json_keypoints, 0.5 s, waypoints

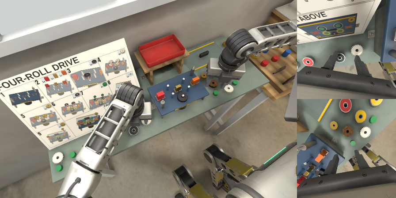R 379 -112 91, 0 0 -100, -65 -76 0, 49. L 421 222 47, 1 1 -100, -47 -88 -1, 52. Camera 211 267 624, 42 -20 -89, -51 -86 -4
{"right": {"points": [378.9, -112.4, 211.2, 402.0, -85.9, 91.3, 356.9, -138.7, 91.0]}, "left": {"points": [420.1, 221.4, 166.8, 403.9, 190.2, 46.5, 438.0, 253.9, 47.1]}}

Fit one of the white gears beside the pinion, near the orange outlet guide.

{"right": {"points": [357.9, -203.3, 164.3, 391.0, -188.4, 44.3, 325.4, -219.2, 44.3]}, "left": {"points": [416.8, 190.0, 161.7, 385.3, 174.5, 41.4, 450.4, 205.8, 42.0]}}
